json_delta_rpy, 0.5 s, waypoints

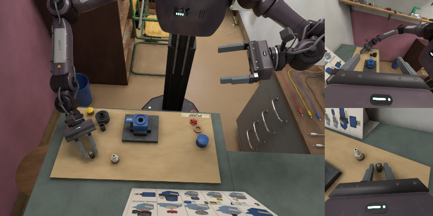R 624 -325 41, 65 50 -58, 61 -80 0, 30. L 446 95 394, -1 -96 -29, -99 -2 10, 110. Base. Camera 910 -61 783, -59 -1 -81, -10 99 6

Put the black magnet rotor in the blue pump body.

{"right": {"position": {"x": 2.9, "y": 2.5, "z": 13.3}, "rotation": {"roll": -5.4, "pitch": 6.8, "yaw": -19.9}}, "left": {"position": {"x": 0.7, "y": 0.4, "z": -0.3}, "rotation": {"roll": 0.0, "pitch": 0.1, "yaw": 0.0}}}
